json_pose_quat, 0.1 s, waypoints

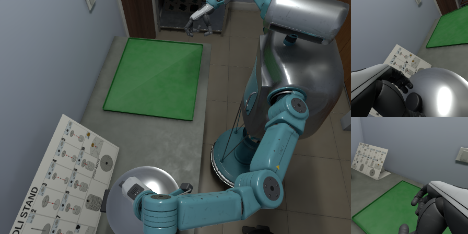R 399 -153 259, -10 54 -84, 98 18 0, 29, tips 17 17 107, 16 77 108, 6 44 74. L 491 565 296, 0 0 -100, -86 51 0, 56, tips 15 -11 124, 21 -81 126, 3 -81 126. Base. Camera 357 701 989, 10 -51 -86, -99 -15 -2
{"right": {"position": [0.399, -0.153, 0.259], "rotation": [0.218, -0.615, -0.736, -0.182], "gripper": 0.029, "thumb": [0.017, 0.017, 0.107], "index": [0.016, 0.077, 0.108], "middle": [0.006, 0.044, 0.074]}, "left": {"position": [0.491, 0.565, 0.296], "rotation": [0.002, 0.497, -0.868, -0.001], "gripper": 0.056, "thumb": [0.015, -0.011, 0.124], "index": [0.021, -0.081, 0.126], "middle": [0.003, -0.081, 0.126]}, "base": [0.000, 0.000, 0.000]}

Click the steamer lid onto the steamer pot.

{"right": {"rotation": [0.219, -0.614, -0.735, -0.185], "thumb": [0.016, 0.017, 0.107], "middle": [0.006, 0.044, 0.073]}, "left": {"position": [0.491, 0.566, 0.296], "rotation": [-0.001, 0.498, -0.867, 0.000], "gripper": 0.060, "thumb": [0.015, -0.008, 0.124], "index": [0.021, -0.085, 0.126], "middle": [0.003, -0.085, 0.126]}, "base": [0.000, 0.001, -0.001]}
